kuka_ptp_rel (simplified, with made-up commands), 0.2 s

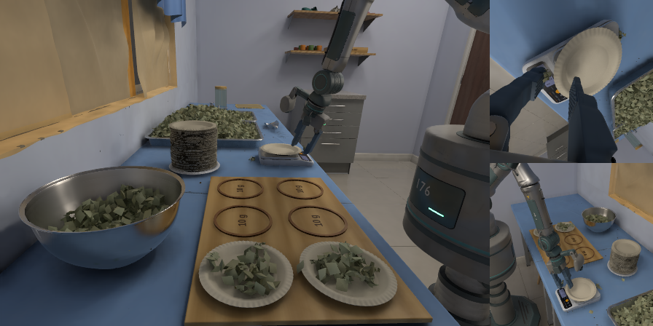R joints 53 44 120 3 -9 76, 366 -449 77, 25 -34 -91, 69 -60 41, 43. Torso joints 221. Base. Camera 617 531 342, -6 -94 -33, -100 5 3

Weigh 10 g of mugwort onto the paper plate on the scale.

PTP_REL {A1 -3.93, A2 -2.59, A3 2.51, A4 -4.93, A5 2.01, A6 7.79}
GRIP(57.7)
